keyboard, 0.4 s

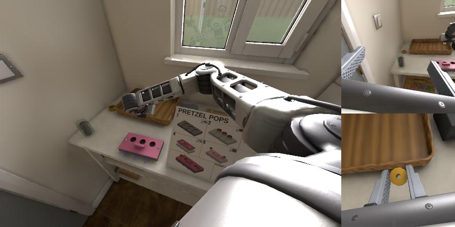R -116 416 476, 15 76 64, 98 0 -22, 28. L -518 148 -91, 6 7 100, 93 35 -8, 110. Base. Head -36 42. Camera 571, 0 67 74, 100 0 0

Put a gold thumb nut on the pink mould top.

R> a68 f31 s58 q14 x9
